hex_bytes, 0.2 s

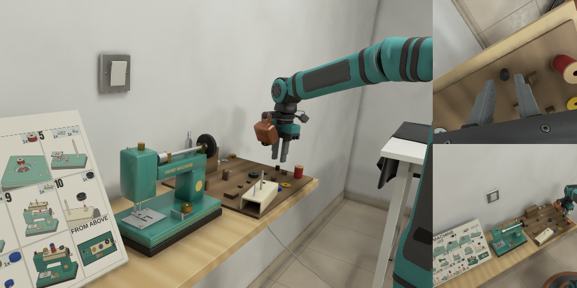R 237 350 1160, 0 100 -1, 63 0 -77, 27. Base. Camera 405, 2 27 96, 100 -7 0

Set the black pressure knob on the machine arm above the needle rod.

8078018B6800800800C22800800800
